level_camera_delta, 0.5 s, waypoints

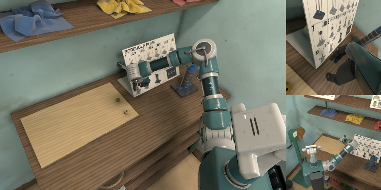R 61 773 794, -7 100 5, 57 0 82, 35, tips 15 22 125, 24 72 126, 6 72 125, -10 40 66, -21 39 60. Base. Camera 886, 8 72 69, 99 -12 0

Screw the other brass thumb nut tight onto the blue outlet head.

R386551469495461491499t500500500i500500500m500500500r500500500l501500500
